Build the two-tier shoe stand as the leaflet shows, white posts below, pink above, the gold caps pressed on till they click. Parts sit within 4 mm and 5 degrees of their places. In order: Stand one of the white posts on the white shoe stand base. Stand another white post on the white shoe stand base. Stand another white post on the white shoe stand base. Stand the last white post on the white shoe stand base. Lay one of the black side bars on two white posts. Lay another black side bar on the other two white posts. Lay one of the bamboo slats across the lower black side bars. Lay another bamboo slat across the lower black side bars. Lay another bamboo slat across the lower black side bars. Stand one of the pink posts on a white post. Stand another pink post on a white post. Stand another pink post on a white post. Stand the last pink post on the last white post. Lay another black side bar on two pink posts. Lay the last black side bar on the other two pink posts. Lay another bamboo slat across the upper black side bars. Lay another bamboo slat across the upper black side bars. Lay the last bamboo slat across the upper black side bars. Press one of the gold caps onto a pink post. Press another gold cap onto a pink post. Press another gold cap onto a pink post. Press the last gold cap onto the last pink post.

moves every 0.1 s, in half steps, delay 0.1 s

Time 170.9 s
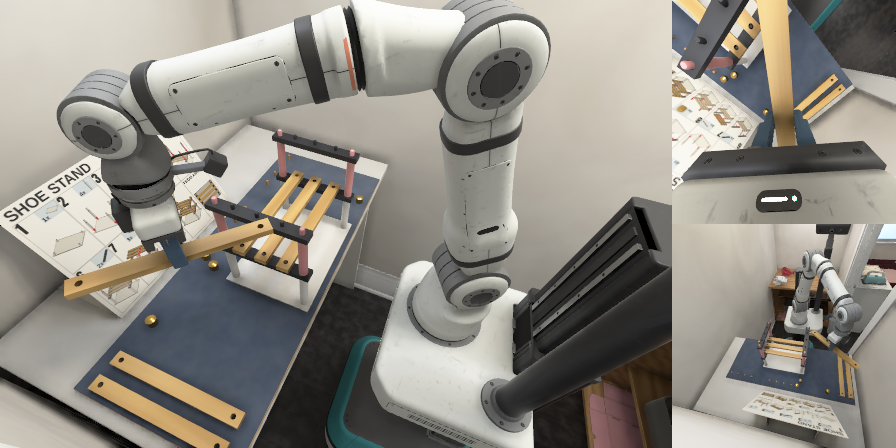C548 R449601335499600500551500414027e543528341

R543484611500464500500
R543490611500464500500
R543498611502466499500
R543504611502466499500
R543512611503464500500
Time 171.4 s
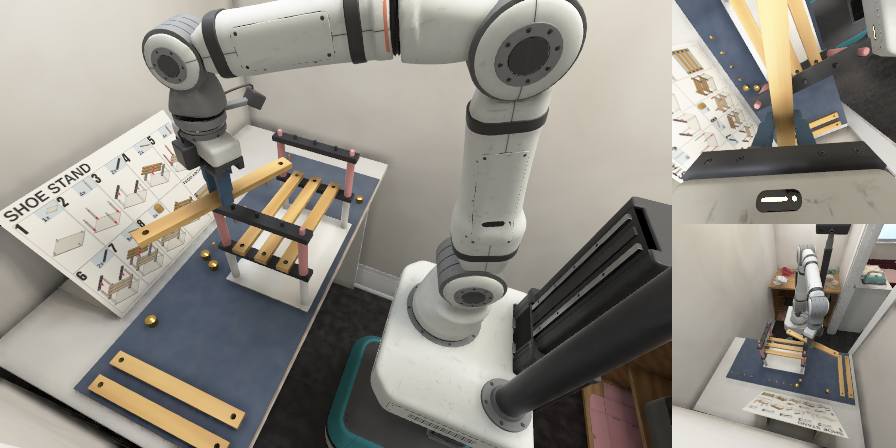C548 R460599364500600499575500434027e551526346

R542516609503464500500
R540518603502468499500
R534518593502472499500
R526514569502478499500
R518508542500486500500
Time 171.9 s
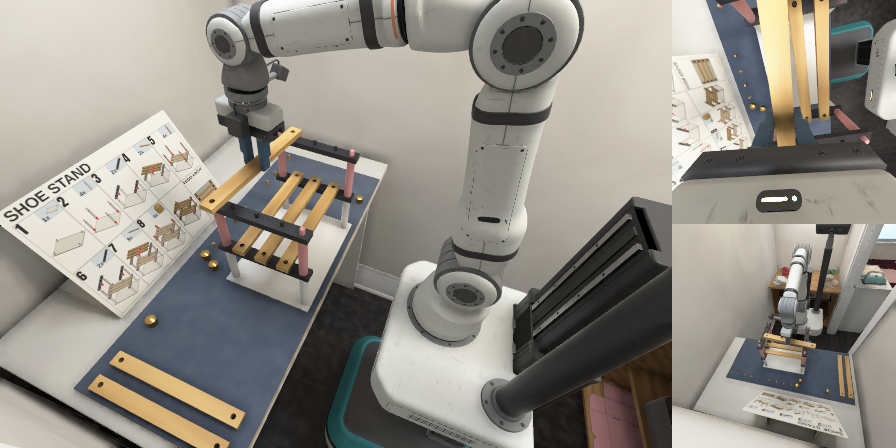C548 R470603390500600500591500458027e553526351

R508502519
R501500507501498502500
hold
hold
hold
